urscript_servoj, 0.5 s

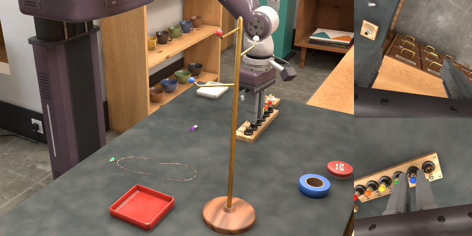R joints -3 77 7 45 0 51 -167, 611 -161 49, 0 0 -100, -17 -99 0, 15. L joints -5 34 25 74 1 47 20, 528 150 202, 0 -1 -100, -28 96 -1, 94. Torso joints 777. Camera 945 -1073 526, -46 76 -45, 86 51 -1
servoj([-0.0496, 1.3451, 0.1205, 0.7872, 0.0016, 0.8831, -2.9218]) # right
rq_move(215) # right
servoj([-0.0787, 0.5973, 0.4305, 1.2845, 0.0132, 0.8251, 0.3505]) # left
rq_move(0) # left
set_torso([0.777])

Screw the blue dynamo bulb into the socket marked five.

servoj([-0.0499, 1.3525, 0.1145, 0.7790, 0.0014, 0.8936, -2.9176]) # right
rq_move(233) # right
